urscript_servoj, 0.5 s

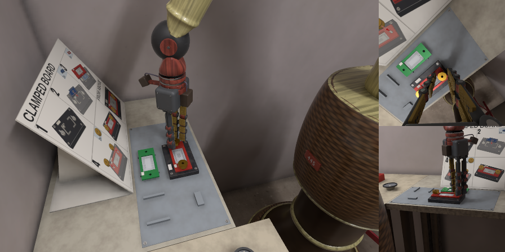R joints 15 23 39 89 0 29 -159, 562 -138 51, 0 0 -100, -58 -82 0, 33. Torso joints 265. Camera 627 354 492, -16 -76 -63, -98 21 0
servoj([0.2553, 0.4040, 0.6763, 1.5490, 0.0032, 0.5044, -2.7824])
rq_move(192)
set_torso([0.265])

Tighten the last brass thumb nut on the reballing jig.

servoj([0.2553, 0.4242, 0.6381, 1.5749, 0.0027, 0.4974, -2.8254])
rq_move(215)
